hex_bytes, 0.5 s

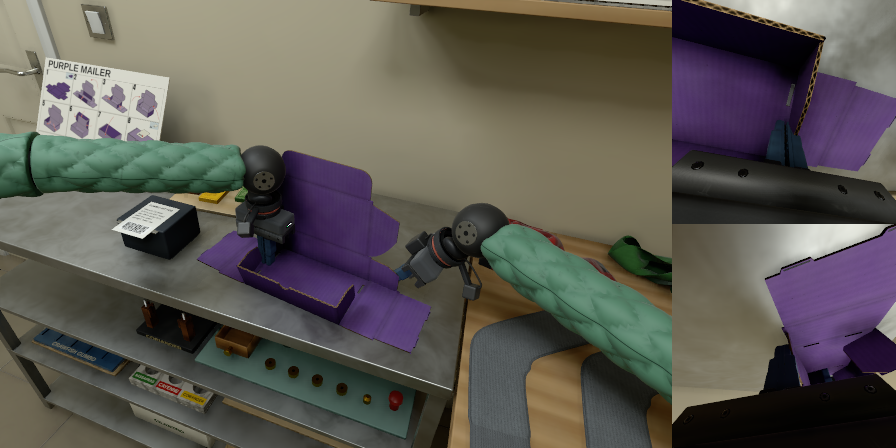R 143 528 586, -50 80 33, -55 0 -83, 0. L -119 548 650, 0 100 1, -89 0 46, 2. Base. Camera 563, 3 57 82, 100 -5 0

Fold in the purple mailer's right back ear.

7FF8D180AA797FDB3CFFF800800800800800800FFF800800800
